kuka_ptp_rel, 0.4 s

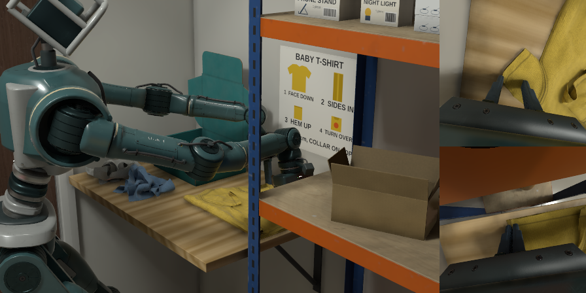R joints 70 7 -63 39 -136 90 -83, 637 -176 16, 10 -25 -96, -94 -35 -1, 3. L joints 76 4 -79 35 79 -77 -39, 629 70 19, 5 -13 -99, -93 -36 0, 38. Torso joints 360. Base. Camera -91 -1658 754, 30 90 -31, 95 -32 -1

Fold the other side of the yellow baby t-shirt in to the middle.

R: PTP_REL {A1 0.03, A2 -0.08, A3 0.00, A4 -0.20, A5 0.00, A6 -0.07, A7 -0.07}
R: GRIP(0.4)
L: PTP_REL {A1 -0.44, A2 -0.90, A3 0.05, A4 -1.72, A5 -0.15, A6 0.64, A7 -0.83}
